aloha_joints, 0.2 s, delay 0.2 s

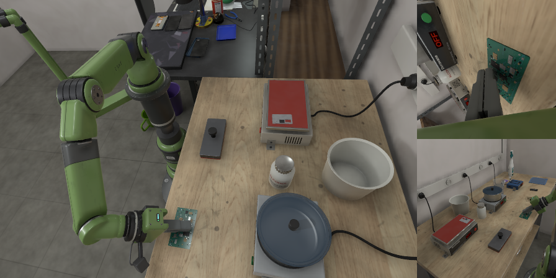R joints 36 69 65 30 85 -66, 509 -143 9, 33 72 -61, -27 -55 -79, 0. Camera 713 -138 616, -54 25 -80, 57 81 -12
[0.626, 1.209, 1.127, 0.523, 1.485, -1.149, 0.00]

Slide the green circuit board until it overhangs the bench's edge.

[0.704, 1.237, 1.127, 0.497, 1.573, -1.258, 0.00]
